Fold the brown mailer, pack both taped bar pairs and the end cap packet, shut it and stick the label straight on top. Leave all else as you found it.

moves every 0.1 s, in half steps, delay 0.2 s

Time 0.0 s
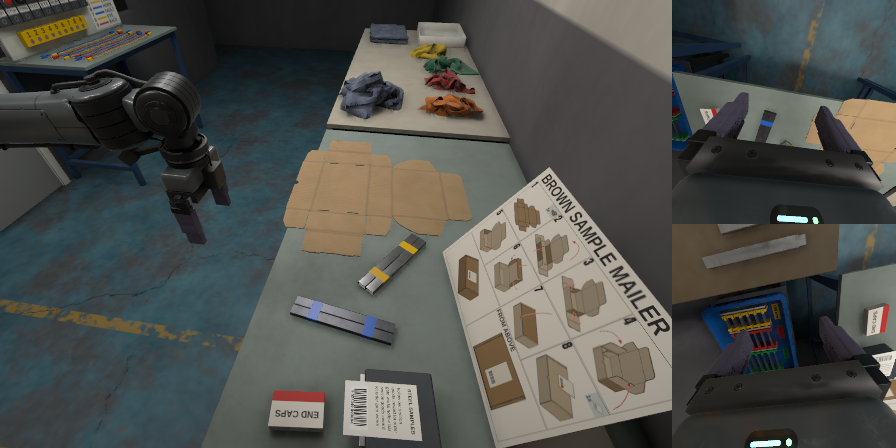C543 R447604234500600500514500599094e357544235 L443600358500600500514500599094e352552358

hold
B500502500
B501506500
B502512500
B502519501
B503525501
B504531501
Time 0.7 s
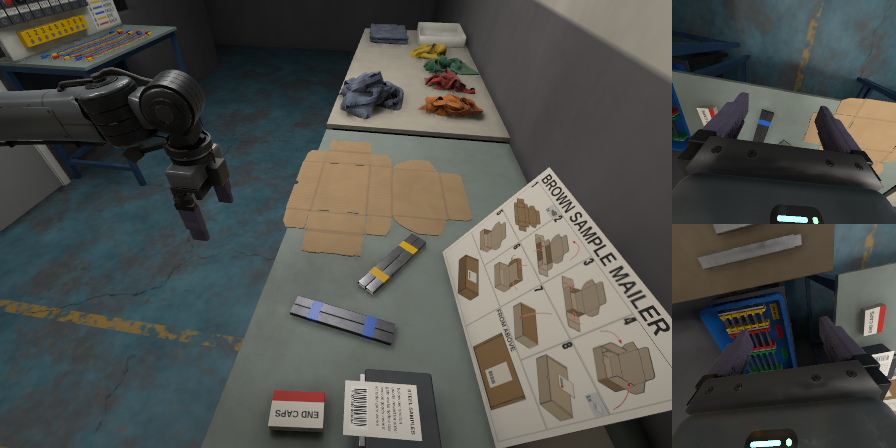C543 R448604237500600500514500599094e357544238 L444600361500600500514500599094e353552361

B504537500
B505542501
B506546501
B506550501
B506555501
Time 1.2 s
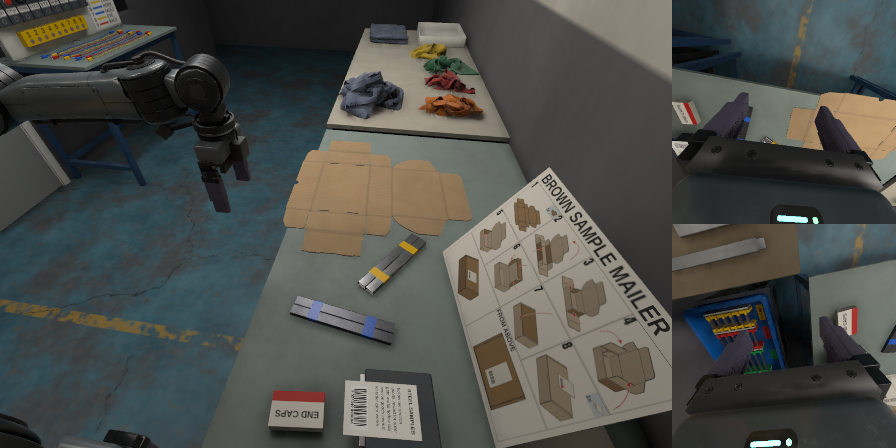C543 R453604257500600500514500599094e362544256 L448600381500600500514500599094e358552379

B507559502
B508562502
B508565501
B508566501
B508568502
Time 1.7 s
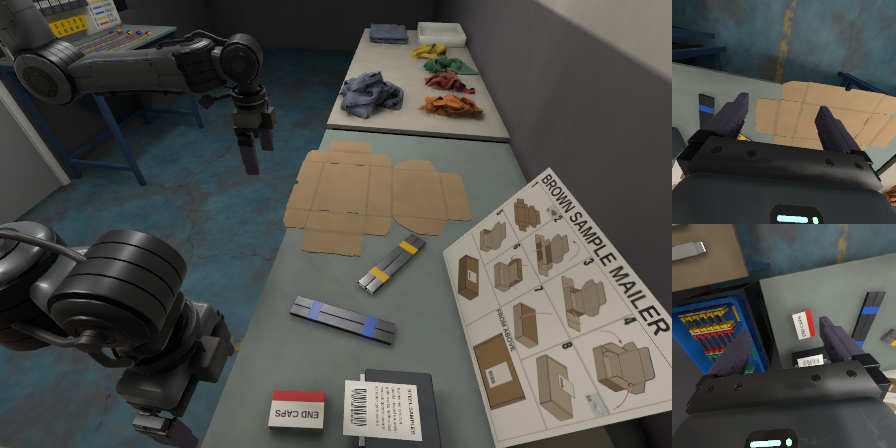C543 R462604289500600500514500599094e371544286 L457600413500600500513500599094e365552410

B508570502
B508571501
B509571501
B509570502
B508570502
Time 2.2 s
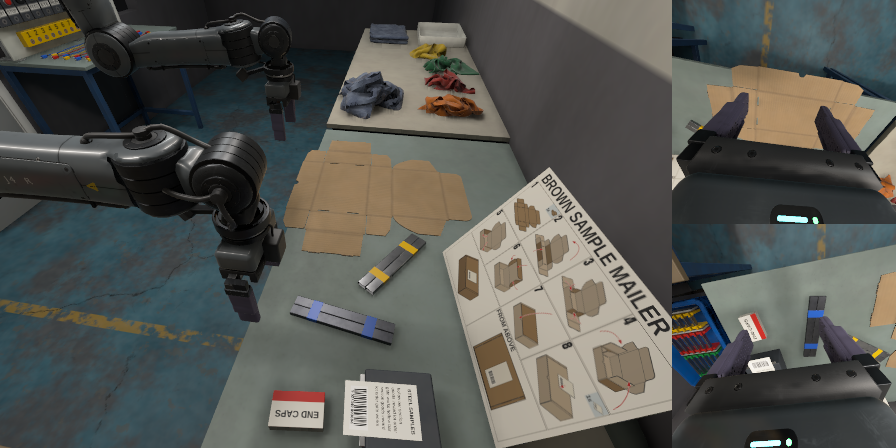C543 R472604328500600500513500599094e381544324 L466600452500600500513500599094e375552447

B508568502
B508566501
B508563501
B507560501
B506557502
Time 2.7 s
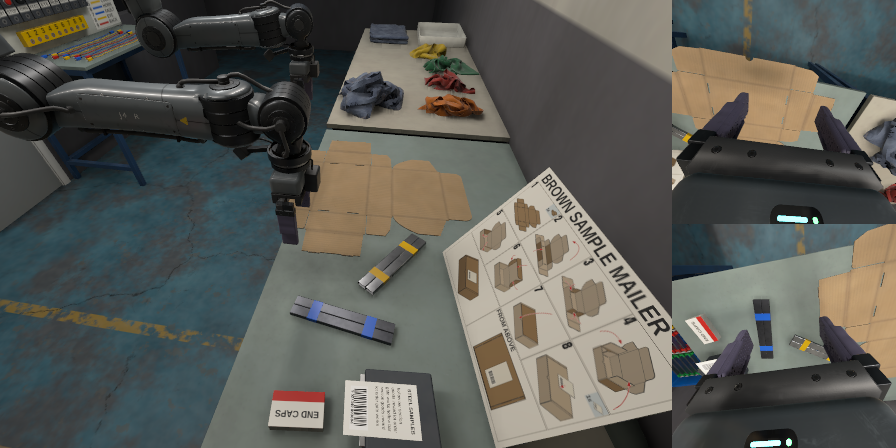C543 R482604366500600500512500599094e391544362 L475600490500600500512500599094e384552485

B506553501
B506549501
B506544501
B505539501
B504533501
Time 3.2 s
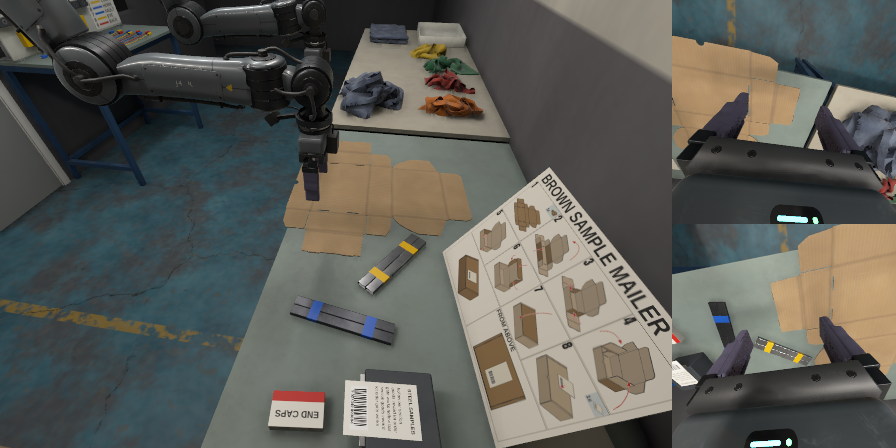C543 R490604396500600500512500599094e399544392 L482600520500600500512500599094e391552515

B503528501
B502522500
B502516500
B501509500
B500503500
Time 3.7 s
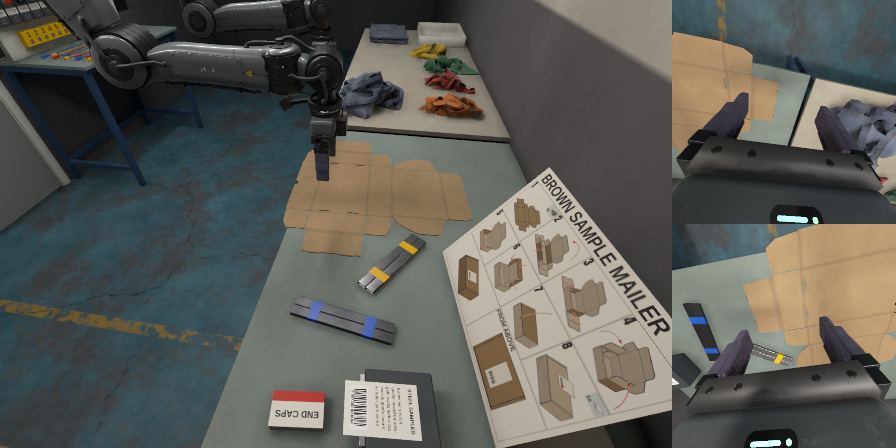C543 R494604412500600500512500599094e403544410 L486600536500600500512500599094e395552533

hold
hold
hold
hold
hold
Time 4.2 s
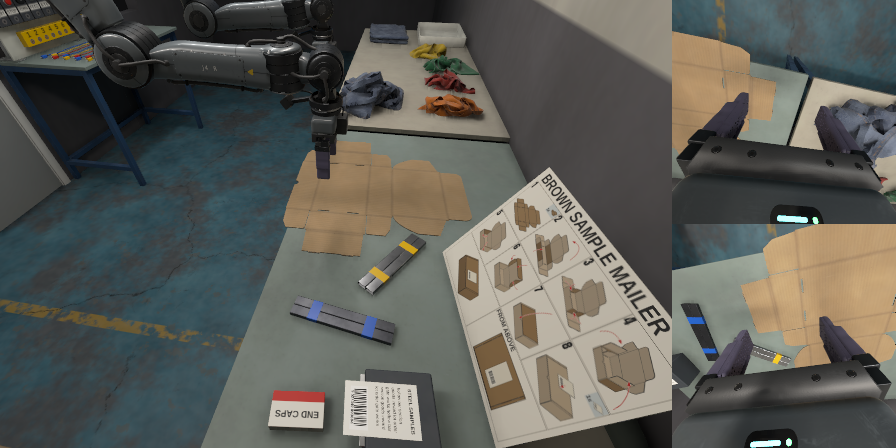C543 R494604413500600500512500599094e403544412 L486600537500600500512500599094e395552535

R496480520497500479500 L508492461498500489500
R492460542496500459500 L517482422497500476500
R482456550495500454500 L512482407496500471500
R488454553495498451500 L517482410496500471500
R491452553493498450500 L521480412496498471500
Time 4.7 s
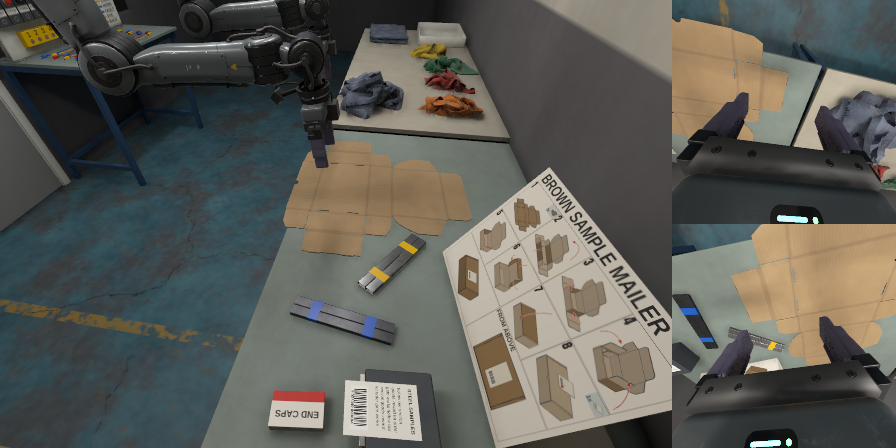C543 R492599419520598498512500599094e394548411 L488597526512599499512500599094e393552533

R490456549495500454500 L519480412496500471500
R491474529498500473500 L517480410496500471500
R498492510501498492500 L519480409496500471500
L523480411495500470500
L518482418496500471500
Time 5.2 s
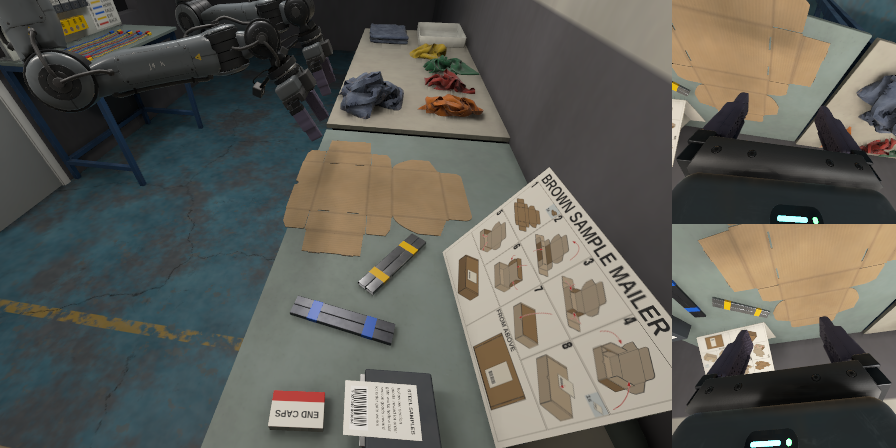C543 R490589430553585494511501599094e380550395 L493592501538592496511500599094e389553537

L509490450498500483500
R500500500 L502496485
hold
hold
hold
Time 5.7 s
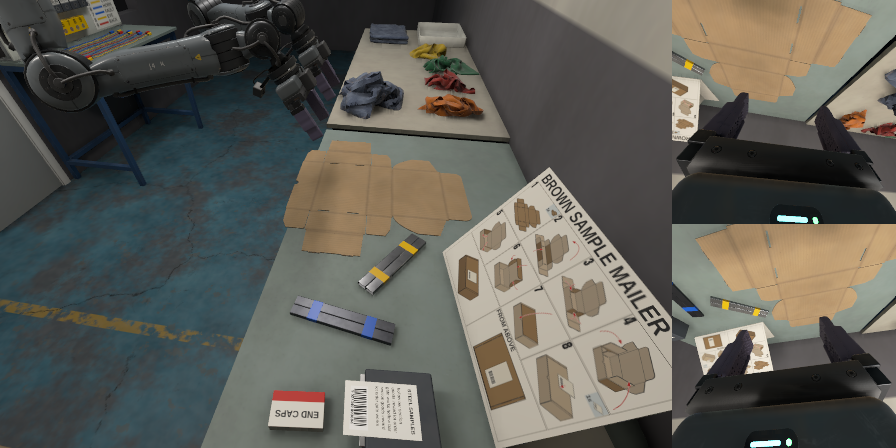C543 R490589430553585494511500599094e380551396 L496589487553585495511500599094e396551543

R500504500 L500506500
R500514500e500514500 L500516500e499516496
R500526500e502530499 L500526500e500530497
R500536500e502538499 L500534500e501538502
R500542500e500540500 L501540502e500540500
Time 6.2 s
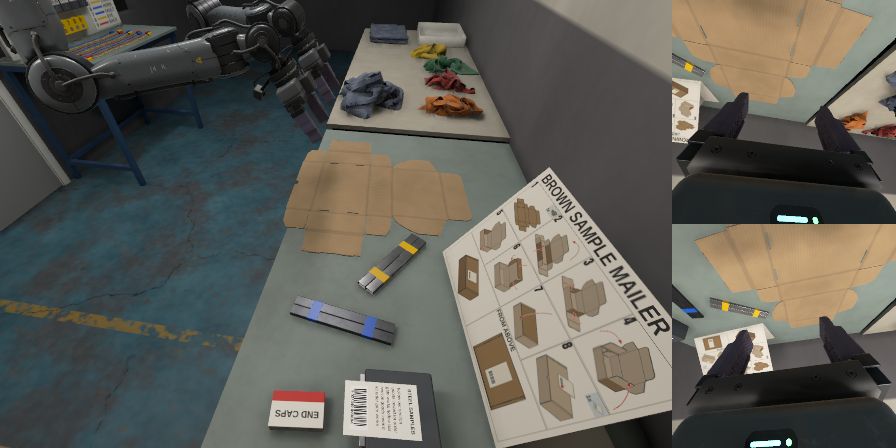C543 R490591430552585494511500599094e380552396 L496591487553585494511500599094e396552543

R500550500e498542501 L500550500e497542497
R500548500e498542501 L500550500e497542497
R500546500e498542501 L500546500e499540498
R500540500e500540500 L500538500e500540500
R500538500e500540500 L500538500e501540502
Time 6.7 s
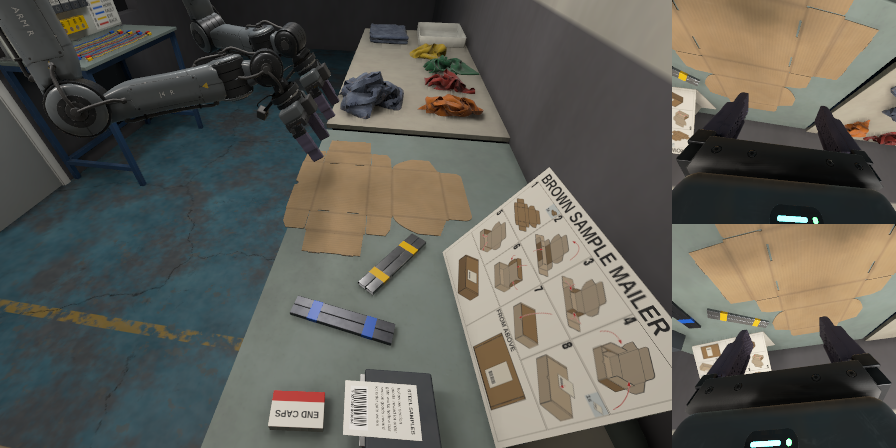C543 R490604430553585494511500599094e380563396 L496604487553585494511500599094e395564542

R500540500e500540500 L500540500e500540500
R500538500e500540500 L501540502e500540500
R500538500e500540500 L500540500e500540500
R500542500e500540500 L500540500e500540500
R500540500e500540500 L500538500e500540500
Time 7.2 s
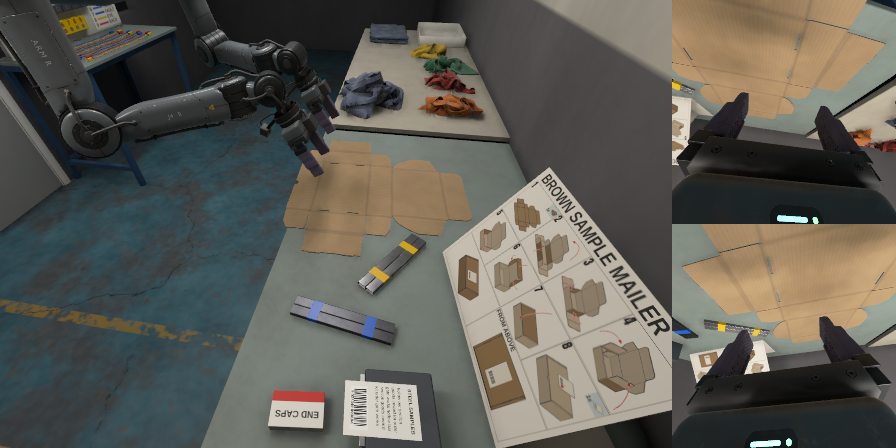C543 R490615430553585494511500599094e379574396 L496615487553585494511500599094e395575542

R500538500e500540500 L500538500e500540500
R500540500e500540500 L500540500e500540500
R500540500e500540500 L500540500e501540502
R500540500e500540500 L500540500e500540500
R500540500e500540500 L500540500e500540500
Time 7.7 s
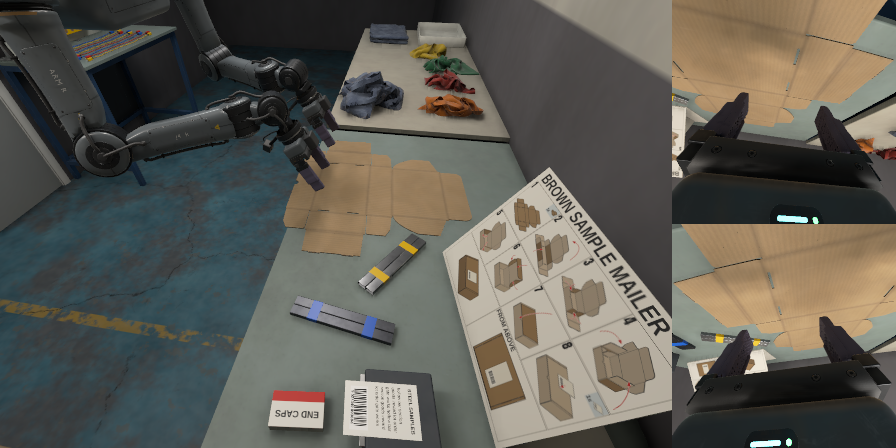C543 R490626430553585494511500599094e379585396 L496626487553585494511500599094e395586542

R500538500e500540500 L500538500e500540500
R500538500e500540500 L500538500e500540500
R500538500e500540500 L500538500e501540502
R500532500e500540497 L500532500e503540503
R500522500e502534496 L500522500e503532503
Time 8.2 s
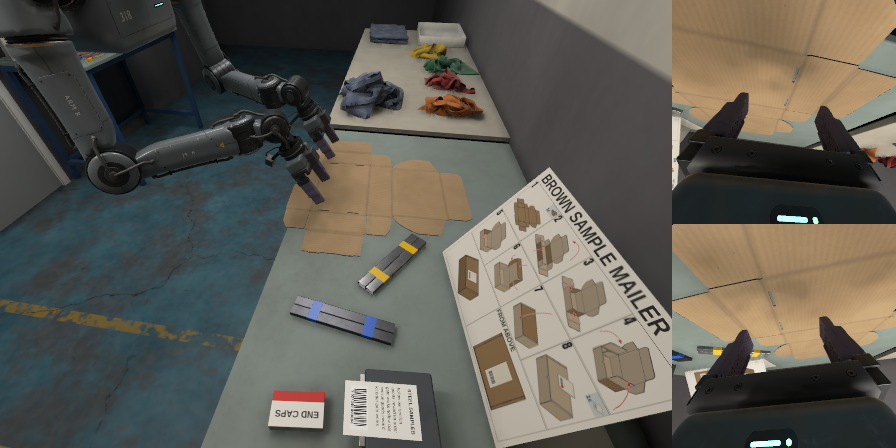C543 R490637430553585494511500599094e379597396 L496637487553585494511500599094e395597542

R500510500e502518499 L500512500e501518502
hold
hold
hold
hold
hold
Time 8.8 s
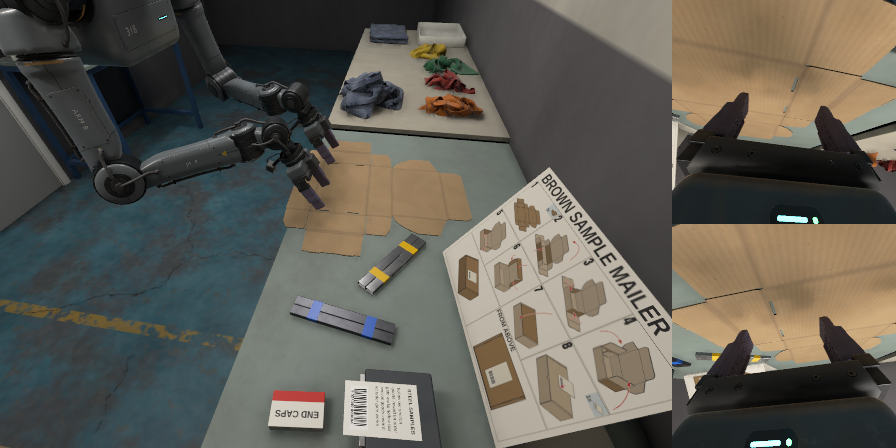C543 R490641430553585494511500599094e380603396 L496641487553585494511500599094e396604543

R500518500500500500460 L502516499500500500460
R502534499500500500460 L502532499500500500460
R502538499500500500460 L500538500500500500460
R500536500 L500536500
R499530498 L500530500500500500460
R497522500502500499460 L497522500500500500460
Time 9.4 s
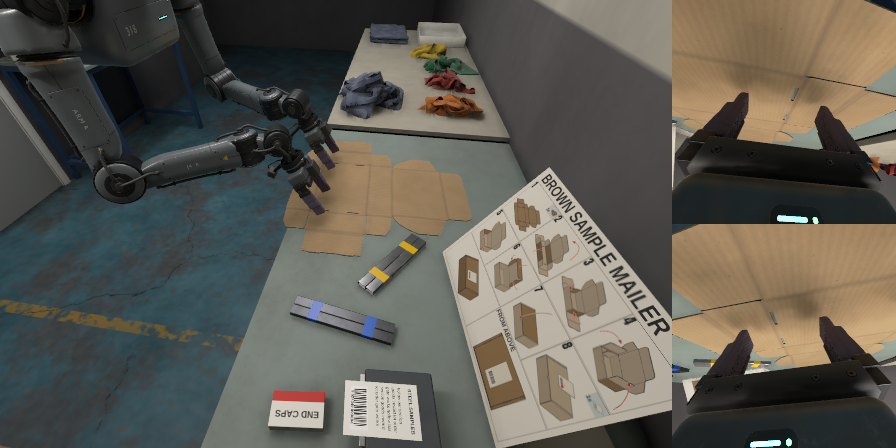C543 R490647430552585494511500599094e379604397 L496647487553585494511500599089e394604541

R494518500502502499460 L496516501500500500460
R488522505500500500460 L490522504498502501460
R472524514501498502460 L475524508500502503468
R455524513501500504471 L456524507
R444524512 L443524502
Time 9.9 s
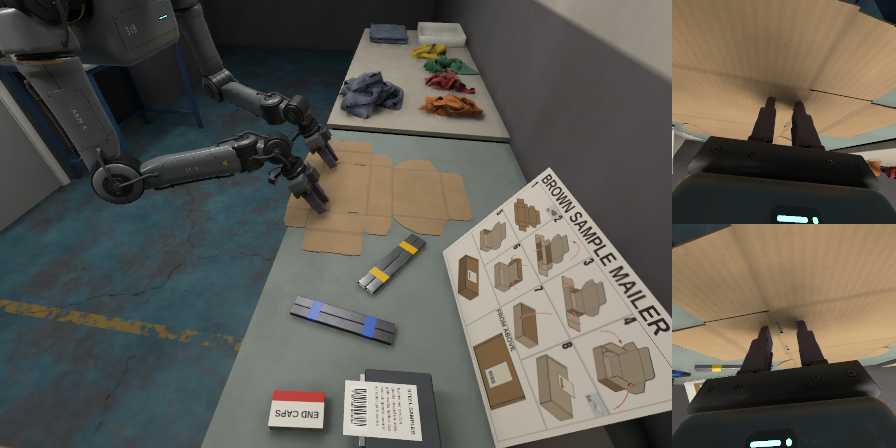C543 R490650429554584494512500599029e378604396 L497650487554584494511500599018e392605541

R445524511 L444524503
R457524511 L459524504
R468524509 L467524502
hold
hold
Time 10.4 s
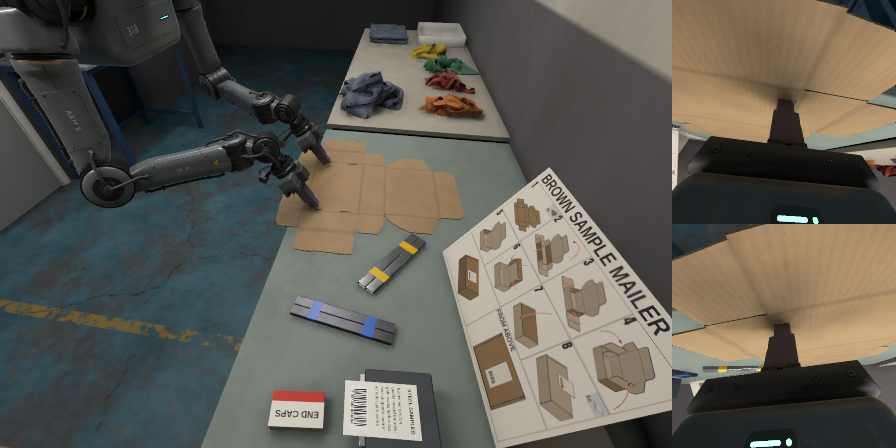C543 R483650431555583493512500599000e373603392 L490650488555583494511500599000e388605546

R474524504 L474522501
R473522502 L474522501501502507500
R473522500
R476522500500500506500 L479520503
hold
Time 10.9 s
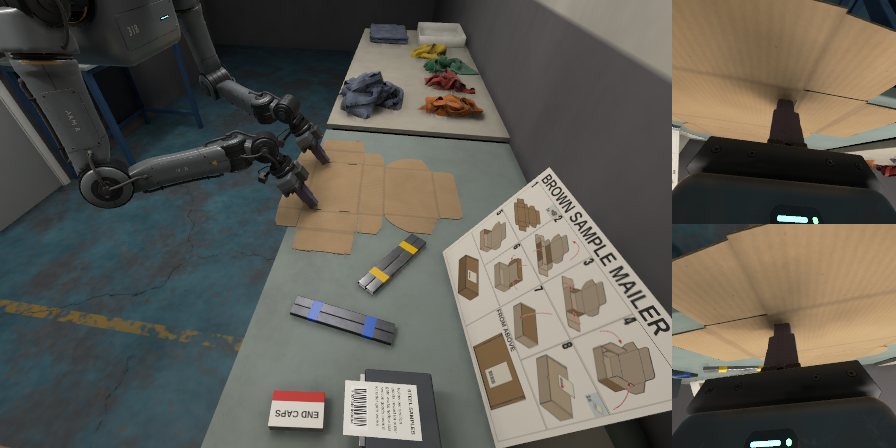C543 R483650431555583494512499599000e372603392 L490650488555583493511500599000e387605546

hold
R490504501 L490504501501500504540
R493486504 L502486496502504506540
R473464515 L523470472502522506540
R448452529499500498500 L545460445504540507540
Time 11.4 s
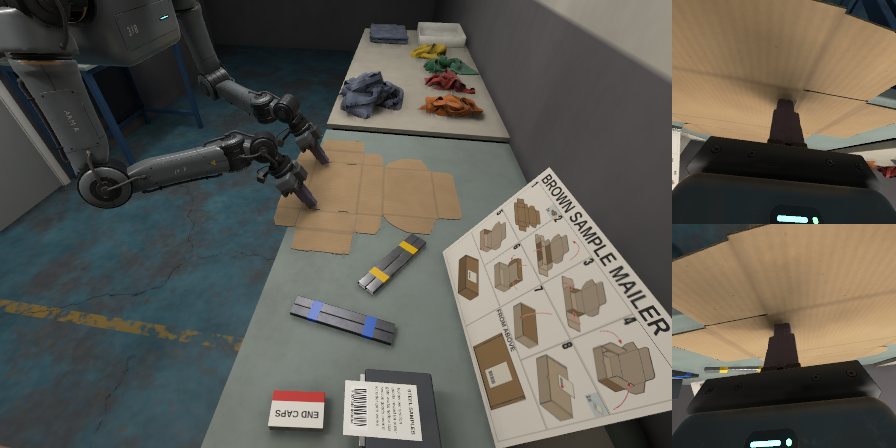C543 R482650431554584494512500599000e372604392 L489650488554584493512500599000e387605546

R424472540500500497500 L549478428505548509540
R409498545500500497500 L549498422507550508540
R413508547500500497500e555474460 L543506431505544506540
R425508542e561484494 L542502439502538506540
R434520539499500498500e553492512 L541502440502538506535
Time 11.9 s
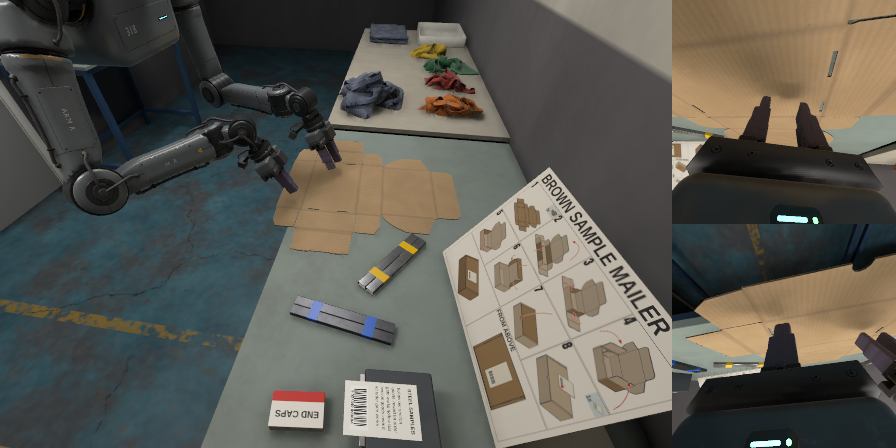C543 R465643439555584494512500599000e378598378 L499645474543588480546498589045e396604528

R453550531497500497500e504508520 L546504431504544507500
R482572521e459520523 L547510427505546506500
R522580510499500498500e446520518 L544520432505546506500
R547568502502498499500e459516517 L533530447504540507500
R533540498 L516530476501522504500
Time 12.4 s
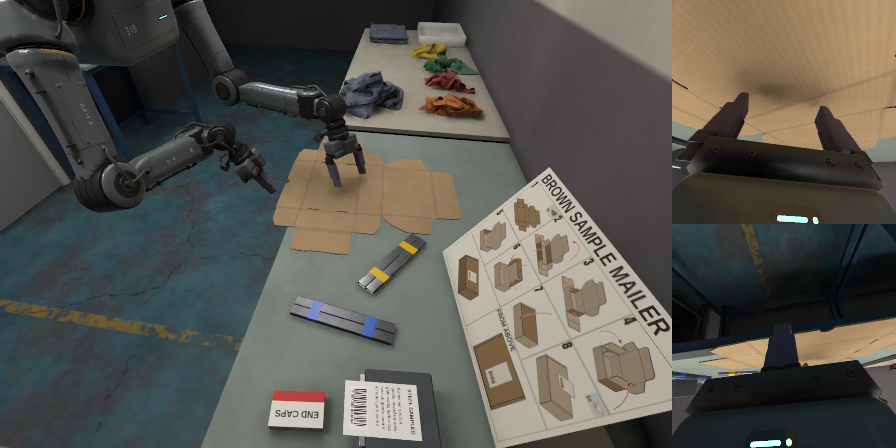C543 R451654448557582493512500599000e383598380 L511646455527591469577499563094e416595511

R509504498 L497530500
R493472501 L487530509
R496452501 L484534509
R504446499 L484536509
R511444498
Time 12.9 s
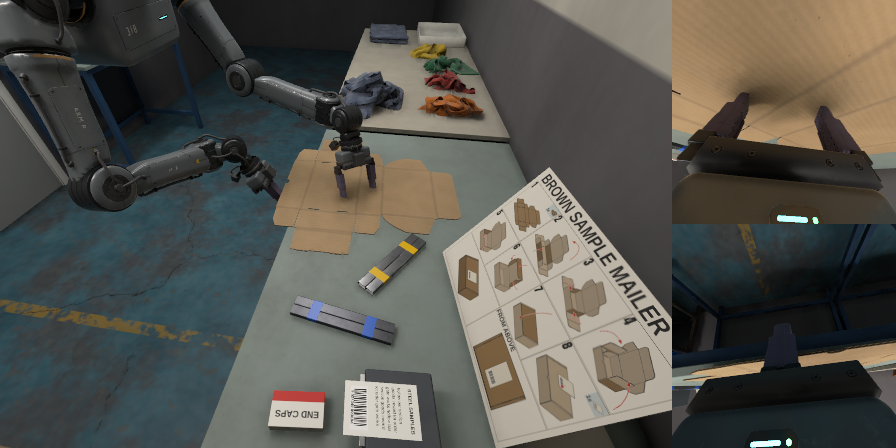C543 R457660448557582494511500599000e379600382 L516651448519592466588500547094e427587507

R523444499
R534448497e543484492
R543456497e530490495
R549462495e511500509
R553468494
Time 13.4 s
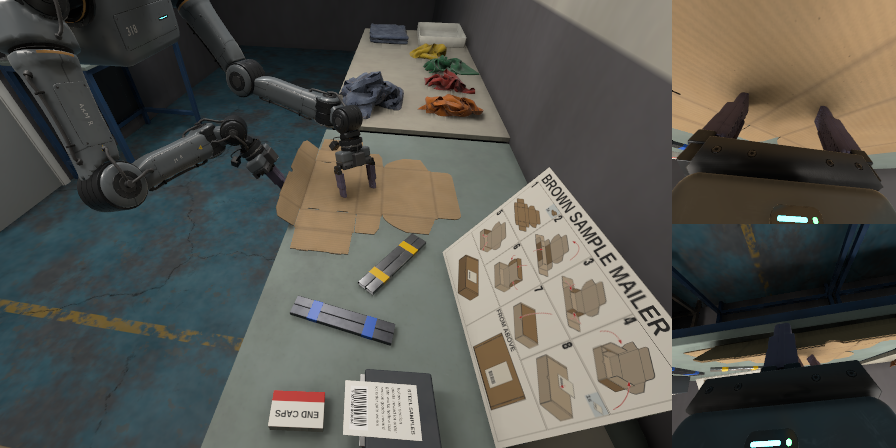C543 R461646448557582494511500599000e387596379 L516651448518592465588500547094e427587507

R559476494
R559490494
R556504494
R546520495
R533530495500500500500
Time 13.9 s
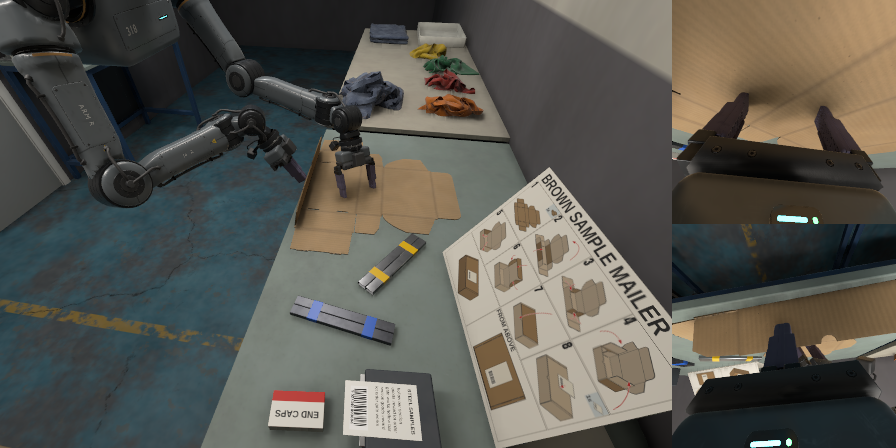C543 R474639446557582494511500599000e386599385 L516651448519592465588500547094e427587507

R519532497500500503500
R507530499
R500524500500500506500
R492516499501500513500
R473496502503500524500
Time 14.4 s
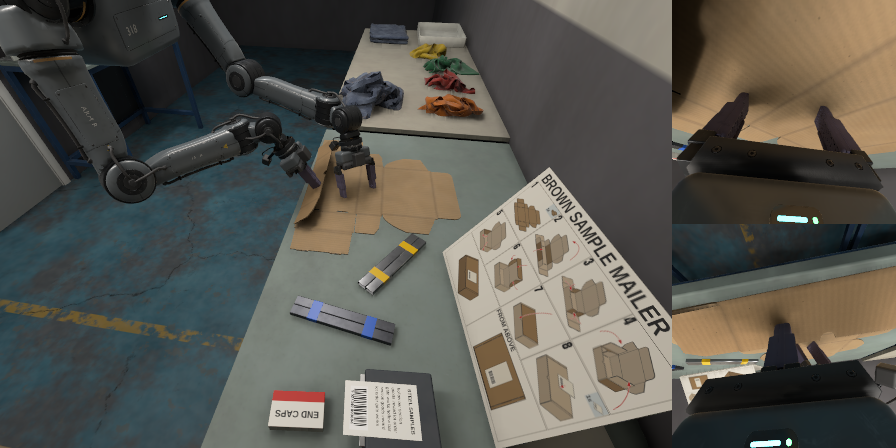C543 R485644445557582494511499599000e384602394 L516651448519592465588500547094e427587507

R450480501503500534500
R430478487503500534500
R424488468504502529500
R433506447501500520500
R446520435500500516500
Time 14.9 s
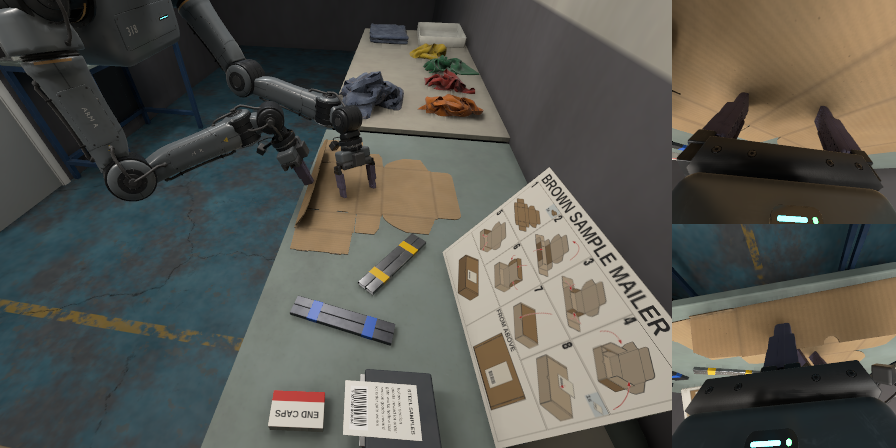C543 R479641445541591496511499599000e381603398 L516651448519592465588500547094e427587507

R457528429501500513500
R467530428501500510500
R475536432501500510500
R484534442501500510500
R489522467
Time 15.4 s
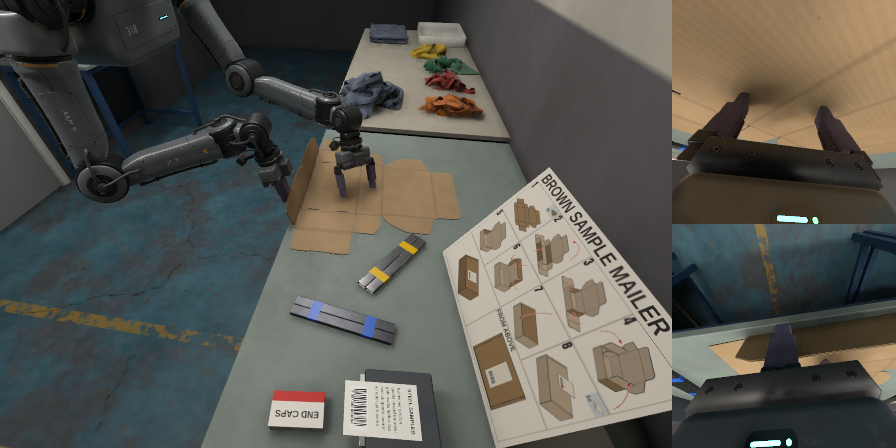C543 R464645426525597498511499599000e365605400 L516651448519592465588500547094e427587507

R494508487
hold
hold
hold
hold
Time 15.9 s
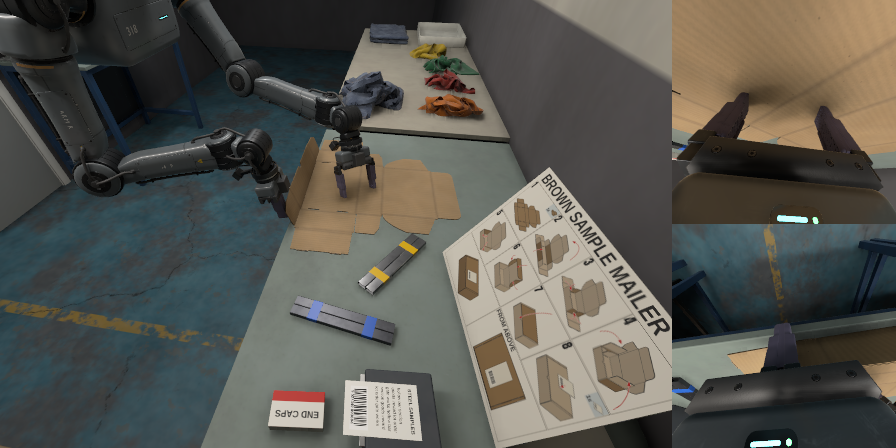C543 R462650418521598498511499599000e362606405 L516651448519592465588500547094e427587507

hold
R491504502
hold
R491502502
R493502501
hold
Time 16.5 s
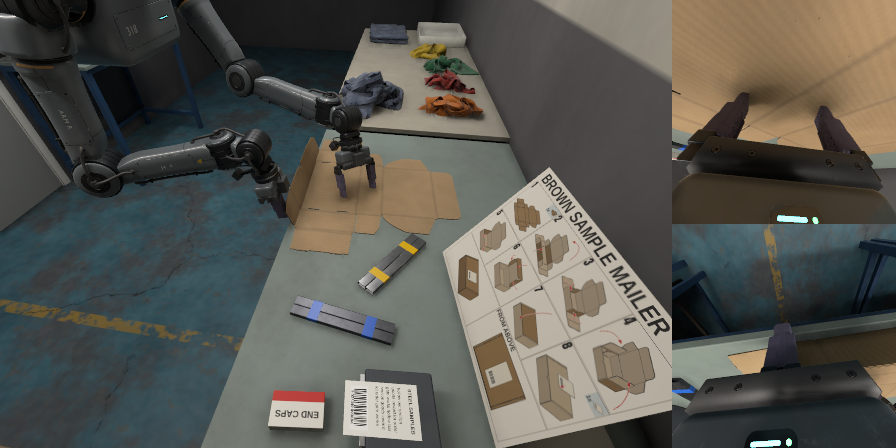C543 R462650418521598498511500599000e362606405 L516651448519592465588500547094e427587507

hold
R532502488501500510500
R568502478502500517500
R584500493502500517500
R573502513502500517500
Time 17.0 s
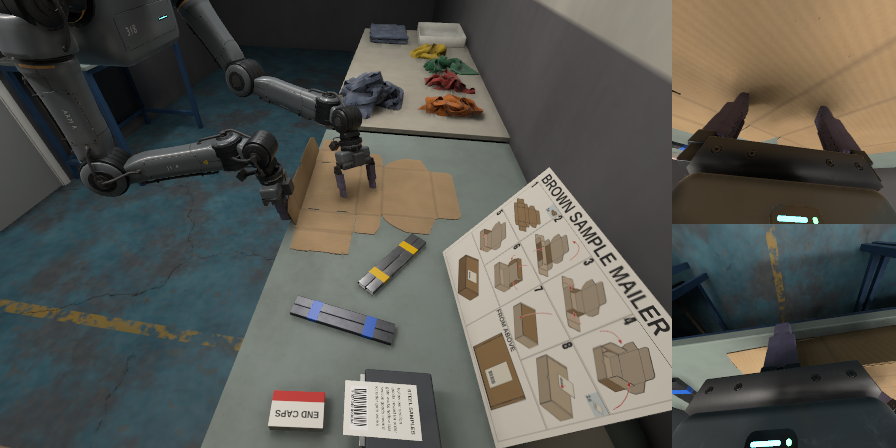C543 R467650416517599498511500599000e366606406 L516651448519592465588500548094e427587507

R562500541
R550498563500500503500
R525498568498500501500
R503492564497500500500
R480488562496500501500
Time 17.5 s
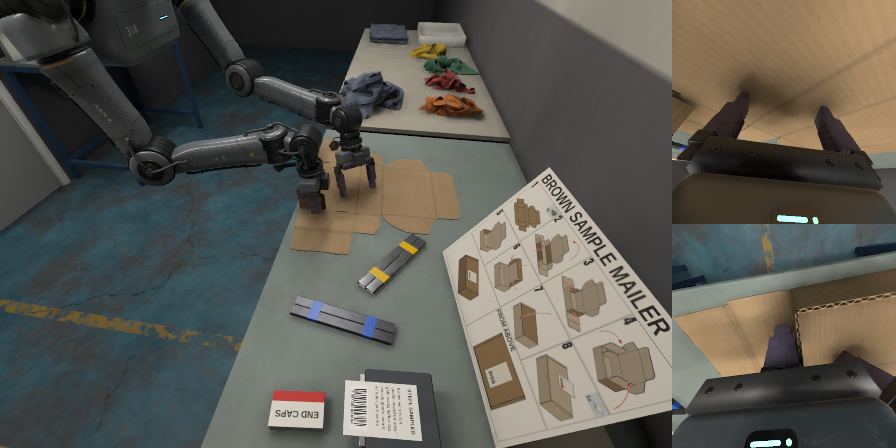C543 R486650425507600499511500599000e392602412 L516651448519592465588500548094e427587507

R465486560496500501500
R456492549
R454496538
R469500522
R488504505
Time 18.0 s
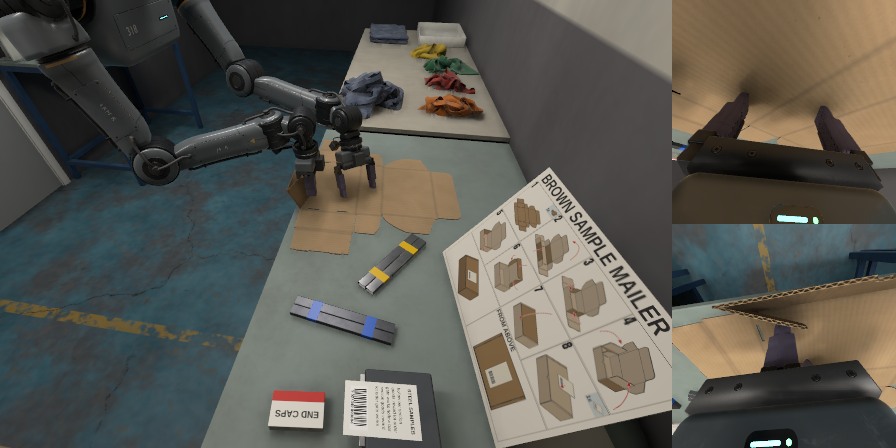C543 R481647439507600496511504599000e393602412 L516651448519592465588500548094e427587507

R511510482503500500500
R529516464
R536518456506500500500
R533516453 L485532508
R509512434502500499500 L491512505
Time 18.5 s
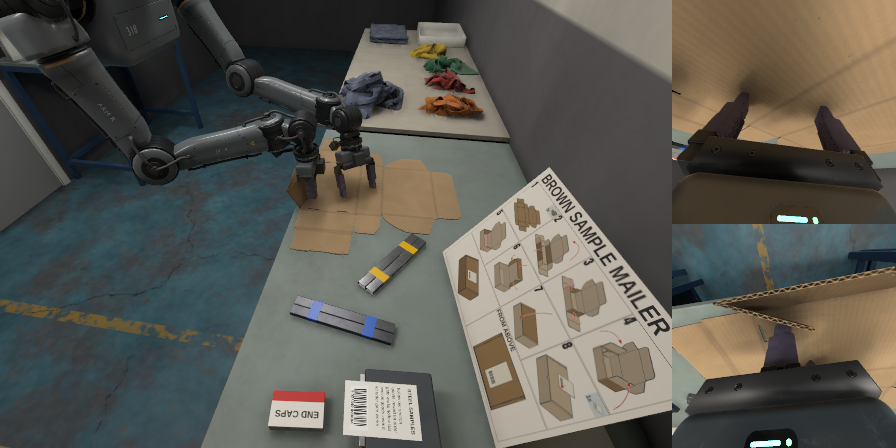C543 R483649436507600497511502599000e392602413 L516651448519592465588500548094e427587507

R495504422500500494540 L497486505
R525494441499500493540 L493466535501496502500
R573486474499500490540 L492456570503490500460
R600486508499502487540 L485474598504478502460
R593496530498500489540 L473494603503466503460
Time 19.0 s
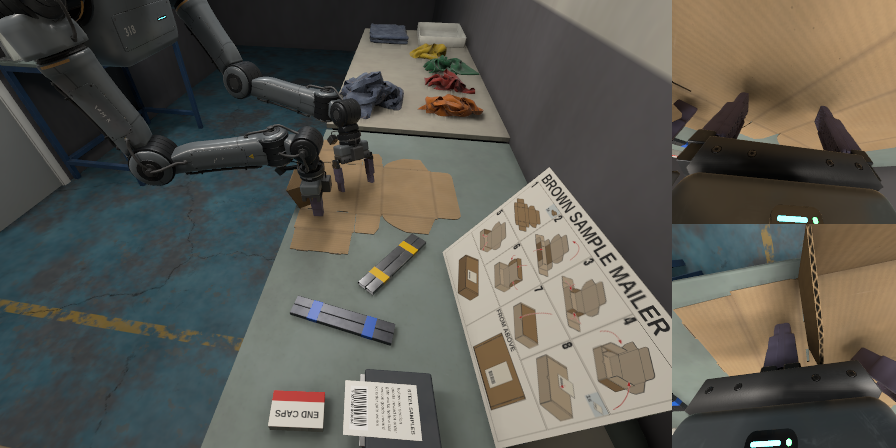C543 R490649420511599499511500599000e393602412 L514646452518593467587501549094e426588508

R581504546498500489540 L462508602502460506500
R575510559498500489540 L463508604502458506500
R576510566497500487540 L468504603503458503460
R570510561498500489540 L469504604503460503460
R537518537499500493529 L466506601504460505460
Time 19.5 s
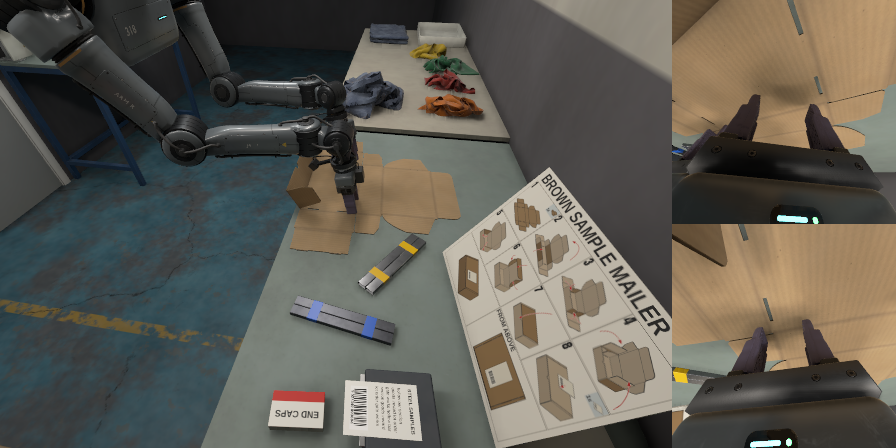C543 R514650431521598498511500599058e411592419 L507644480525594476566502575057e409599516

R508526512 L466506598504460505460
R490530501 L465506600504460505460
R486534499 L464506598502460506470
R486536499 L453506592503460503500
L433508575503464503500
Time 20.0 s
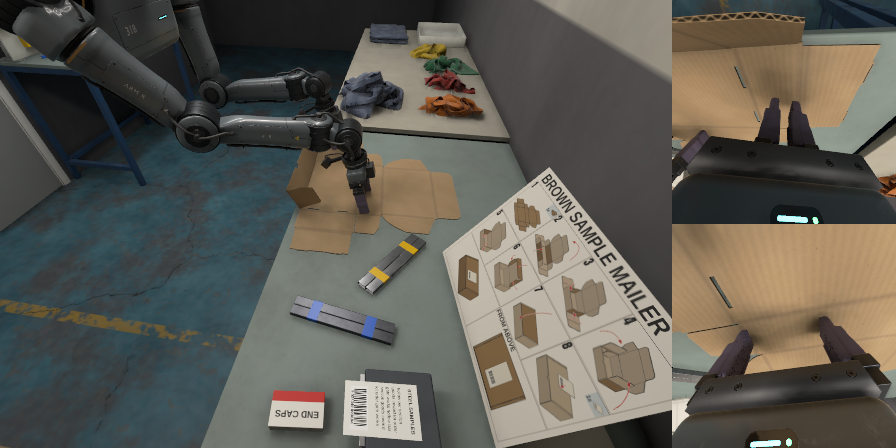C543 R521651437526596497511500599094e419586424 L498645508528595489532501595014e395604526

L413510549503478503500
L404508520
L406510489
L422512462
R486536499 L462514435
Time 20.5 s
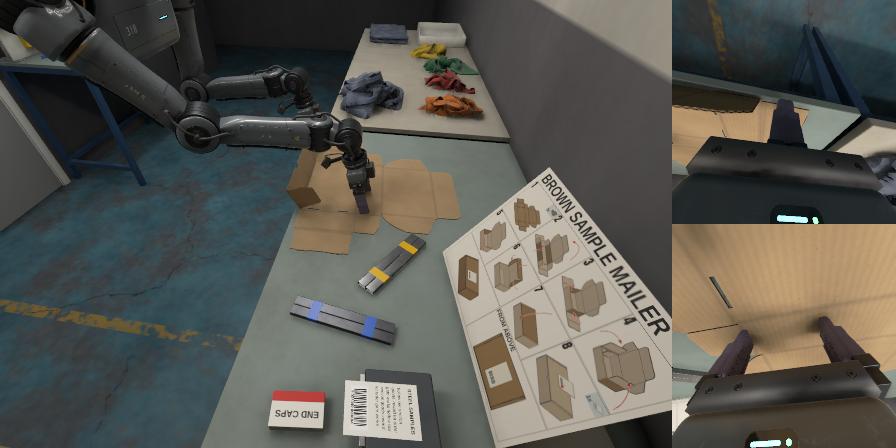C543 R521652437526596497511500599094e419586424 L477647522528596497511500599000e375606534

L502516421500500503500
L550512451502500517500
L580504486502500530500
L586496483501500528500
L572498469501500520500
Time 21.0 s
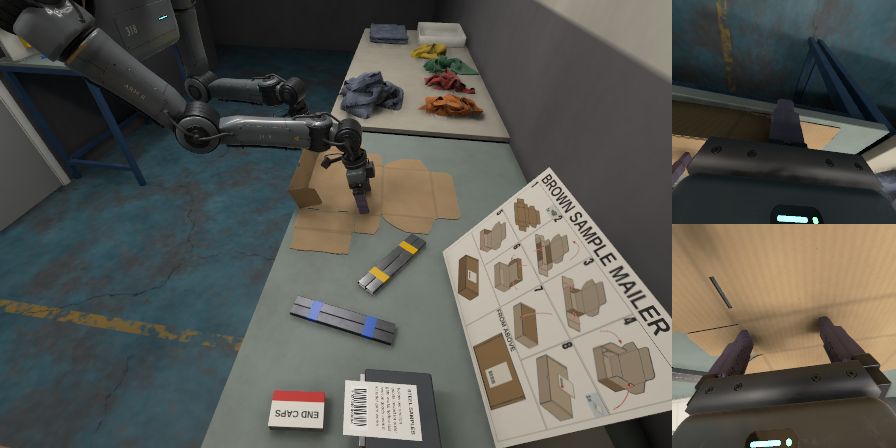C543 R521651437527596497511500599094e419587424 L475651508523597498511499599000e378606540

L553500448502500511500
L536500432
L512496431502500499500
L490490440504500499500
L468486445504500499500
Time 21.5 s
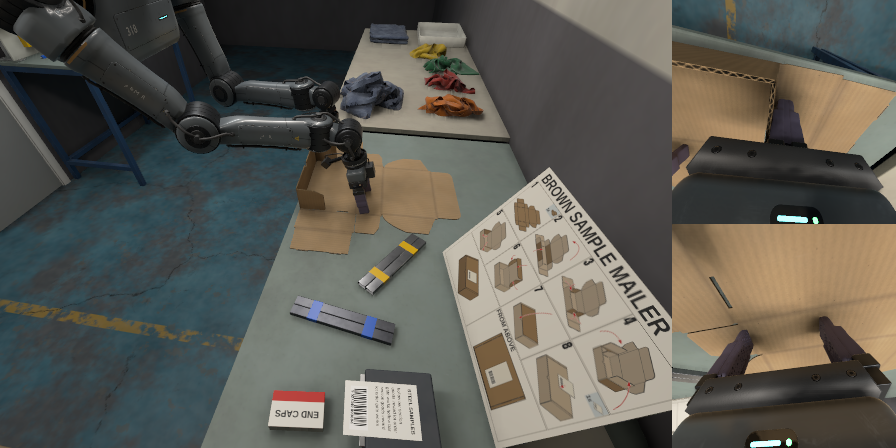C543 R521652437526596497511500599094e418587424 L494650494507600499511500599000e404602526

L454486450503500500500
L444492464
L448494474500500500500
L465498488
L493502498500500500540
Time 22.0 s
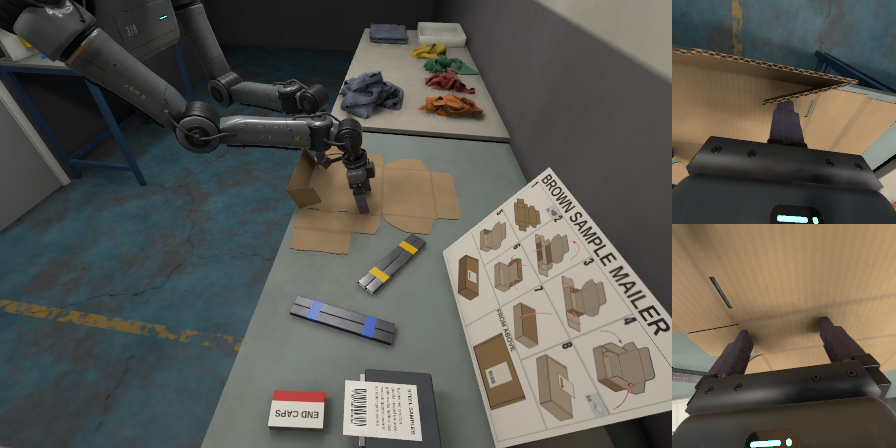C543 R521652437526596497511500599094e419587424 L485647481507600502511497599000e404602525

L543500500497500497540
L585496500493500492540
L602496501492500491540
L601498510492500491529
L596498528492500491500
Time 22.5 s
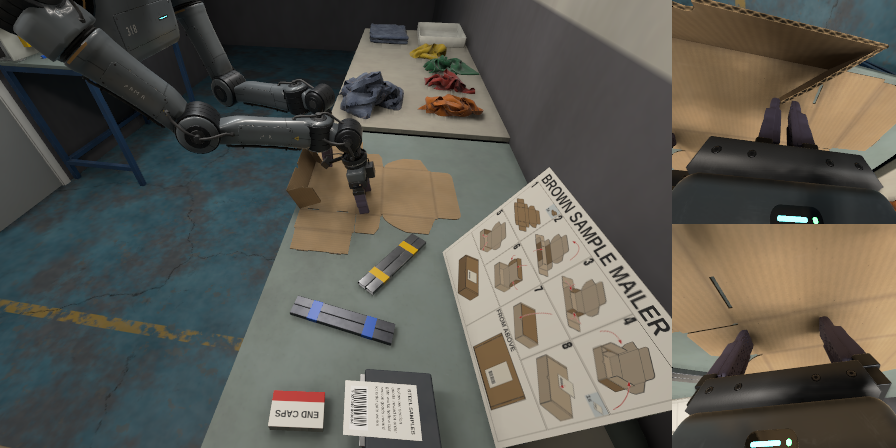C543 R521652437526596497511500599094e418587424 L495646479511599499511499599022e407601523

L589500550492500491500
L579502566494500490500
L570502574494500490500
L564502577492500491500
L559502571493500492500
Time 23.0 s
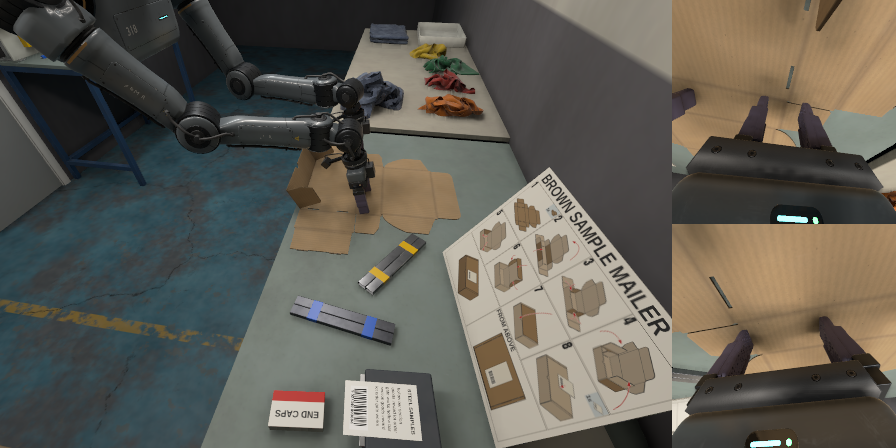C543 R521652437526596497511500599094e418587424 L521646490520598492511506599044e422594520

L537500545498500494500
L513500521
hold
hold
hold
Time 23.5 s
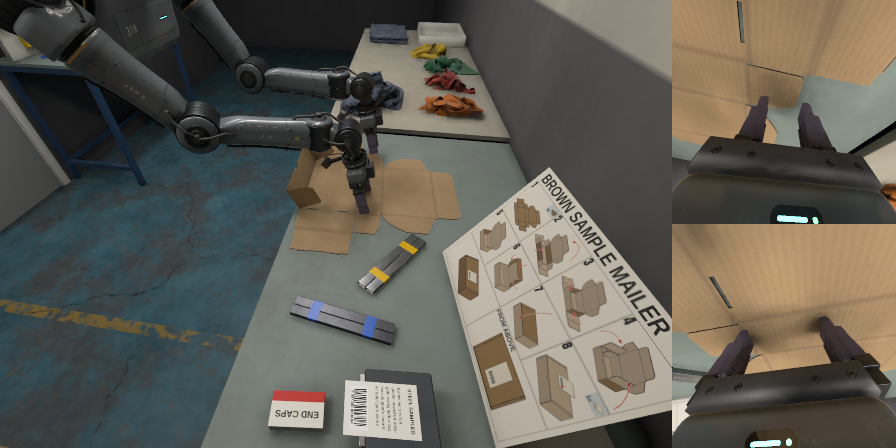C543 R521652437526596497511500599094e418587424 L532646503524596489512509599044e429590524

hold
hold
L494502502
L493504504
L493504504
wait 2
L497518503
